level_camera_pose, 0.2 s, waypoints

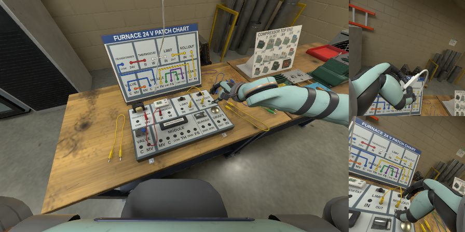R 169 364 364, -35 92 18, 6 -17 98, 37, tips 13 14 104, 20 64 105, 6 64 105. L -69 -17 386, 77 47 44, 49 0 -87, 3, tips 15 -27 90, 15 -48 92, 5 -38 52. Base. Head 0 49. Camera 570, 0 81 58, 100 0 0
R542591341465592518506483598037t500500500i500500500m500500500 L483496347577547544549500413003t500500500i500500500m500500500 B500500500 E500500

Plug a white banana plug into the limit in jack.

R543591341464592517506484599037i500501500 L486495347577547544550500413000t500493498i501507496m500500501 E500499
